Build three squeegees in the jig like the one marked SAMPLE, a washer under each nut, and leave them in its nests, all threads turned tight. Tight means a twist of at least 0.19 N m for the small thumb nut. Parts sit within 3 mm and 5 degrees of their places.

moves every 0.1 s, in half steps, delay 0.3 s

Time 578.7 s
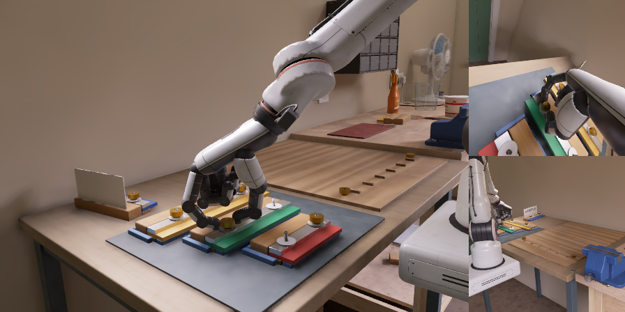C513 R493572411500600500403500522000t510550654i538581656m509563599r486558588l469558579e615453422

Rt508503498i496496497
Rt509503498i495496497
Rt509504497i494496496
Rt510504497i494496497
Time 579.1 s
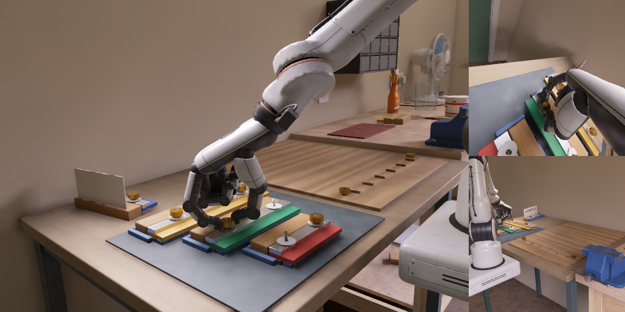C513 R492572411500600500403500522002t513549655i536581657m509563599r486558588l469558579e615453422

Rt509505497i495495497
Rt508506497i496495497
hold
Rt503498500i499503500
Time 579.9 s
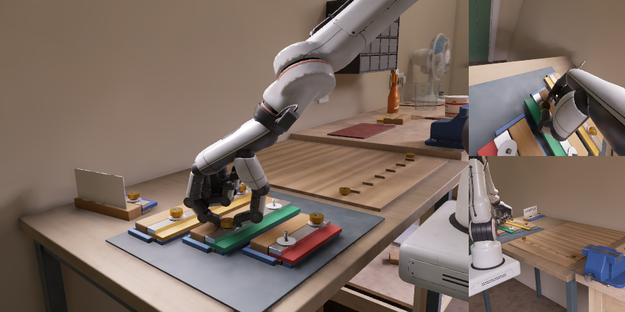C513 R493572411500600500403500522011t524543655i526587656m509563599r486558588l469558579e615453422

Rt486506500i513495500
Rt490507500i509494500
Rt497507500i502494500
Rt504508499i497492499
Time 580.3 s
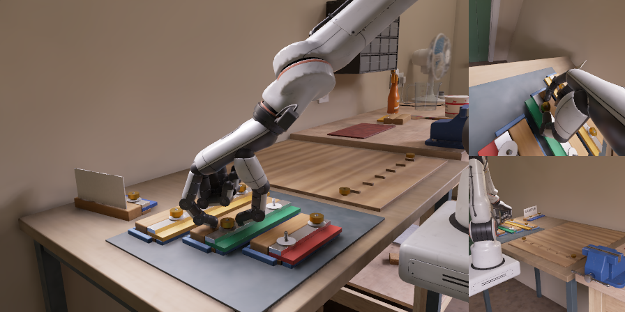C513 R493572411500600500403500522011t513543655i537587656m509563599r486558588l469558579e615453422

Rt507509498i495491497
Rt507505499i496494498
Ri496496498
Rt507504498i495496497
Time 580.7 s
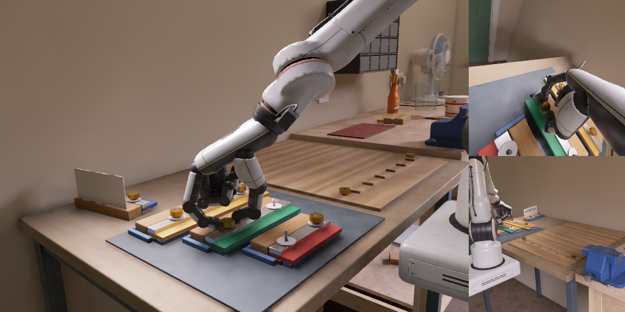C513 R493572411500600500403500522000t511550655i538580656m509563599r486558588l469558579e615453422

Rt508504498i495496497
Rt509504497i495496497
Rt509504497i494496497
Rt509505497i494496497
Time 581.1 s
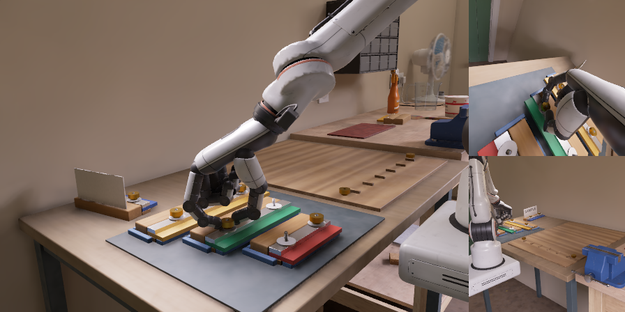C513 R493572411500600500403500522003t514548655i535582657m509563599r486558588l469558579e615453422

Rt509506497i495495497
hold
Rt503499500i498502500
Rt502496500i500505500
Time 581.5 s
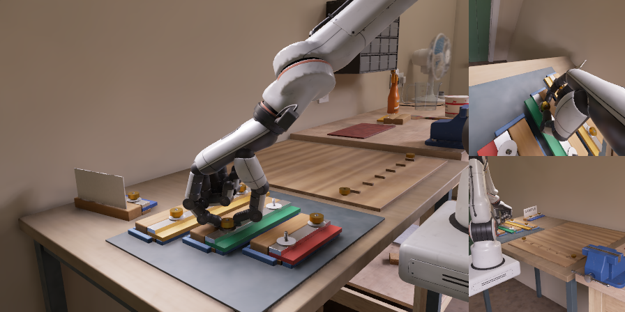C513 R493572411501600500403500522007t521545655i527584656m509563599r486558588l469558579e615453422

Rt501496499i500506500
Rt497497499i504504500
Rt490501500i509500500
Rt487504500i513496500
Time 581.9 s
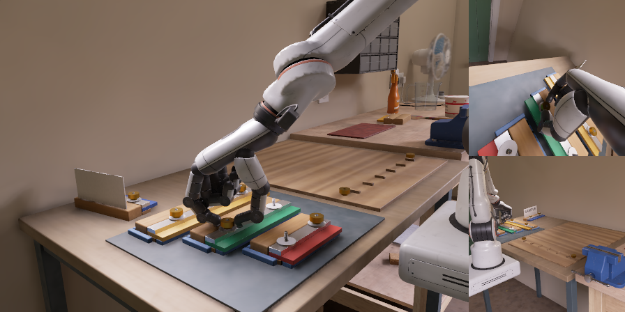C513 R493572411500600500403500522013t524541655i526588656m509563599r486558588l469558579e615453422

Rt488506500i511494500
Rt495507500i505494500
Rt501508499i498493498
Rt505509498i495491497
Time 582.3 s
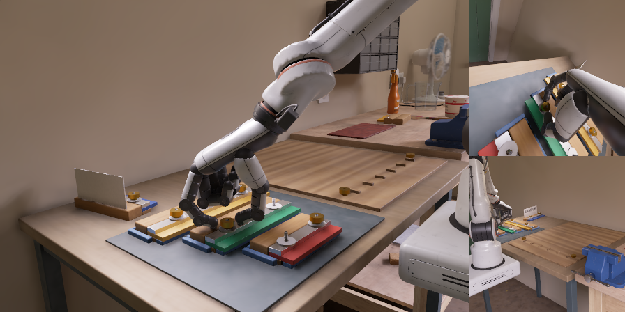C513 R493572411500600500403500522009t511544655i539586657m509563599r486558588l469558579e615453422

Rt506506499i495493498
Rt506505499
Rt506504499i496496498
Rt508504498i496496497
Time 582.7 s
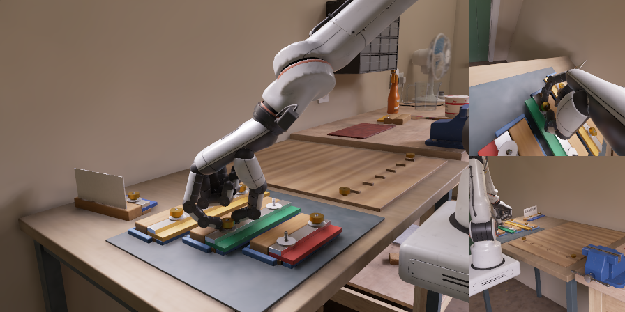C513 R493572411500600500403500522000t511550654i538580656m509563599r486558588l469558579e615453422

Rt509503498i495496497
Rt509504497i494496497
R504504496t509505497i494496497
Rt509506497i495496497
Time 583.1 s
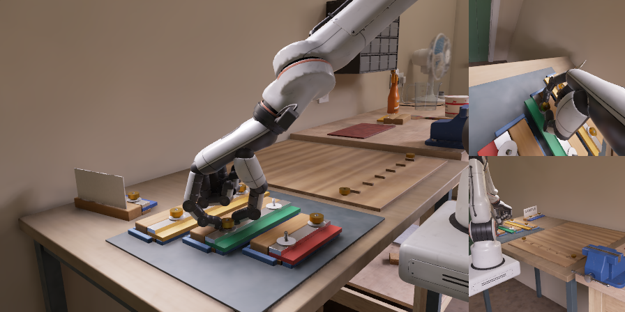C513 R493572411500600500403500522003t515548655i534582657m509563599r486558588l469558579e615453422

Rt509507497
Rt505500500i498502500
Rt503497500i499504501
Rt502495500i499506501
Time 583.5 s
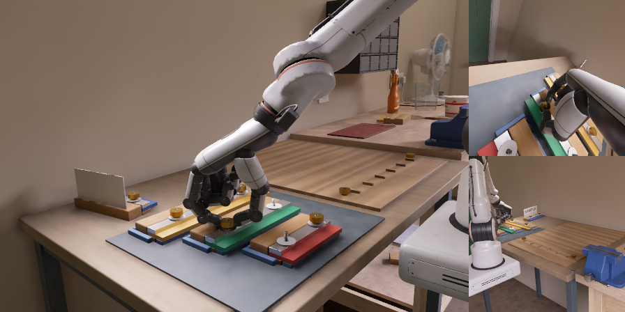C513 R493572411501600500403500522007t522545655i527584656m509563599r486558588l469558579e615453422

Rt499497499i502504500
Rt493499500i507501500
Rt487503500i512497500
Rt486506500i512495500
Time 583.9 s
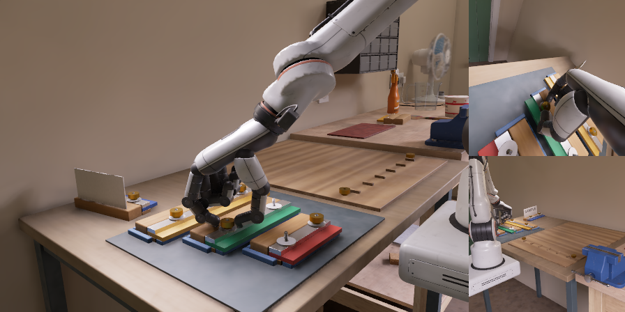C513 R492572411500600500403500522015t524540655i526589657m509563599r486558588l469558579e615453422

Rt491507500i507494500
Rt499507500i501493499
Rt505509499i496492498
Rt506509498i495492497
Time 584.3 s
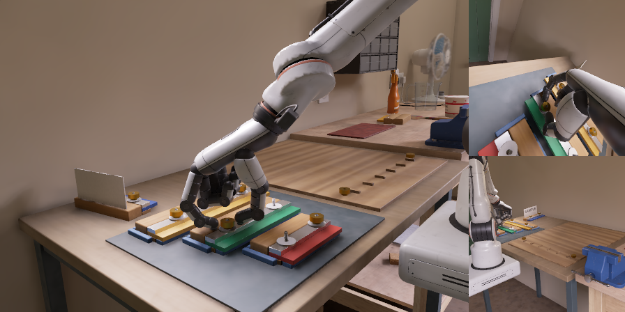C513 R493572411500600500403500522007t509546655i540585657m509563599r486558588l469558579e615453422

Rt506505499
Rt506504498i496496497
Rt507503498
Rt508503497i495496497
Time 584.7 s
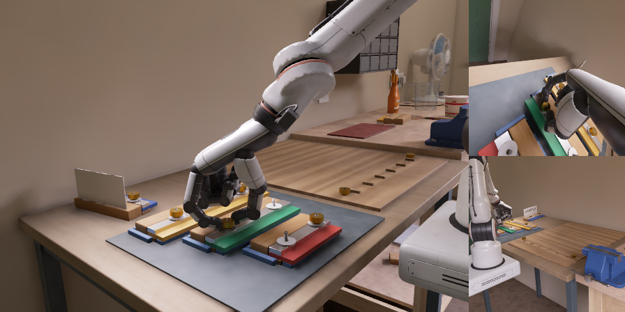C513 R493572411500600500403500522000t511550655i537580656m509563599r486558588l469558579e615453422

Rt509504497i494496497
Rt510505497i494496497
Rt510506497i495496497
Rt509507497i496495497
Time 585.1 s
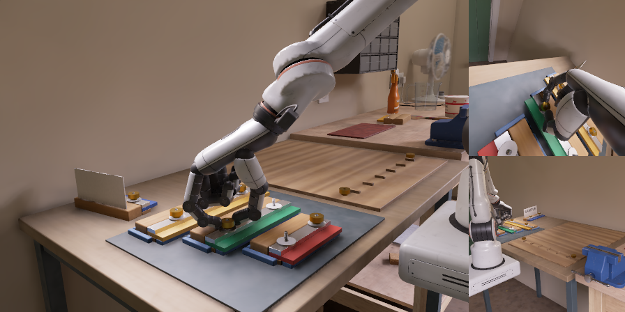C513 R493572411500600500403500522004t515547655i533582656m509563599r486558588l469558579e615453422

Ri498495498
Rt503499500i498503500
Rt502496500i500506501
Rt501496500
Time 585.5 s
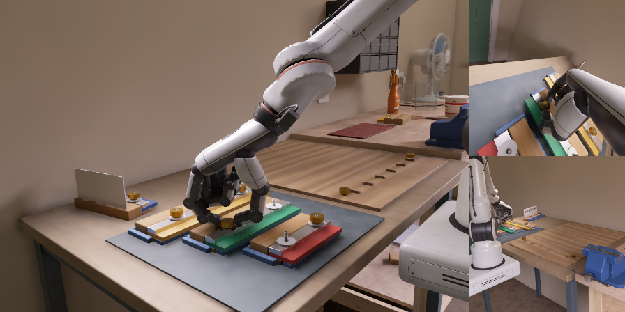C513 R493572411501600500403500522008t523544655i526584656m509563599r486558588l469558579e615453422

Rt496498500i505503500
Rt489501500i510499500
Rt486505500i513496500
Rt489506500i510494500
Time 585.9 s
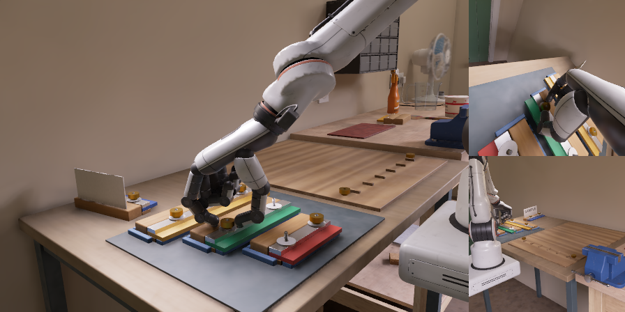C513 R492572411500600500403500522014t523540655i527589657m509563599r486558588l469558579e615453422

Rt496507499i504493499
Rt503508499i498492498
Rt506509498i495491497
Rt506506499i495494498
